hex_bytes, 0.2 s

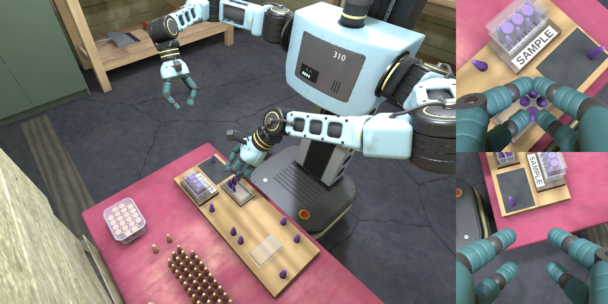R -143 506 679, 21 87 -46, -91 0 -41, 28, tips 19 -22 131, 19 22 131, -19 22 131, -19 -23 131. L 19 596 480, -50 87 4, 9 1 100, 0, tips 19 7 130, 19 -6 130, -19 -9 131, -19 11 131. Base. Camera 710, 0 73 68, 100 0 0

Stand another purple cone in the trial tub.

800800800800800800BFA8008008008008008008008008008008008007CC80086A800800800FFF800800800800800800800800800800800800800800800
